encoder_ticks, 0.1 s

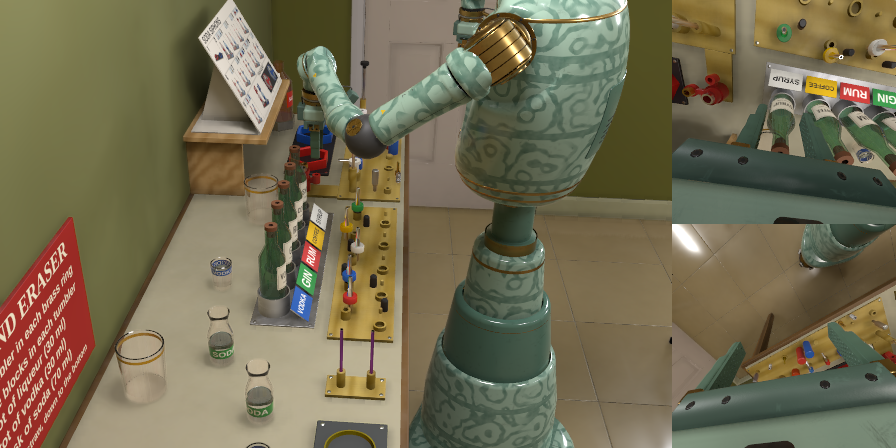R joints -6 126 -26 133 112 -50 45, 255 -417 293, -1 0 -100, -1 100 0, 110. L joints 48 13 -49 83 94 -136 115, 475 100 201, 0 0 -100, -30 95 0, 44. Torso joints 520. Base. Camera -301 1708 1011, 36 -79 -50, -91 -41 1
1979,3481,1752,3565,3327,1485,2564,110,2598,2200,1492,2997,3113,506,3356,44,520,0,0,2048

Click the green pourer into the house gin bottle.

1978,3481,1752,3565,3327,1484,2564,110,2533,2195,1468,3061,3074,521,3371,44,520,0,0,2048
